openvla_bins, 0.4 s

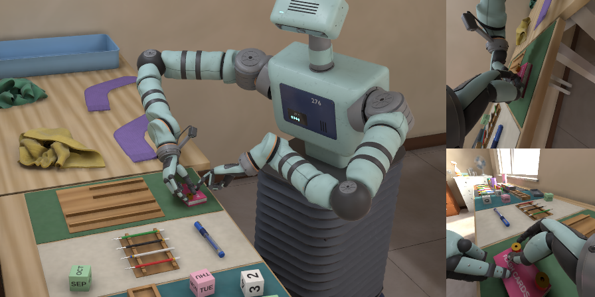R -90 121 1658, 61 79 4, -44 38 -81, 15, tips 13 20 105, 12 58 106, 6 37 62. L -22 128 1687, -34 92 22, 94 35 -2, 0, tips 28 -65 79, 25 -92 102, 5 -34 53. Base. Camera 868, 4 -90 -44

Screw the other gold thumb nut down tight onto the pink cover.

127 129 127 130 88 108 50 128 128 128 128 128 128 128 128 128 128 128 128 128 128 128 0 128 128 128 128 128 128 128 128 128 128 128 128
